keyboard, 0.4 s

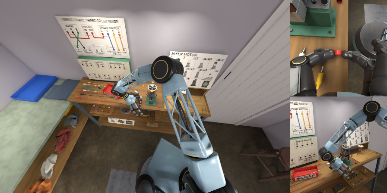R -45 802 474, 64 76 -8, -13 0 -99, 14, tips 0 -21 158, 30 95 176, 0 16 159, -30 95 176. Camera 805, 0 81 58, 100 0 0

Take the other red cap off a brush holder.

> f4 x14
